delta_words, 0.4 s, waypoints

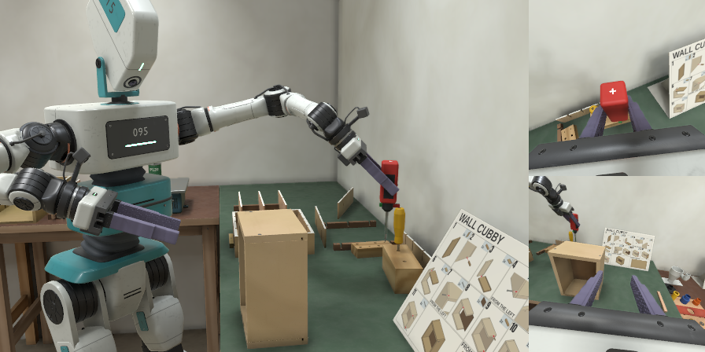R -176 287 939, 93 34 11, 12 0 -99, 66. L 327 303 1340, 69 71 -11, -18 2 -98, 42. Base. Camera 577, 0 20 98, 100 2 0

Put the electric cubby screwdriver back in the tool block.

R left 16 up 12 near 14 tipaway 0 L right 46 down 31 away 10 tipnear 1 ccw 7 close 10 B500500500
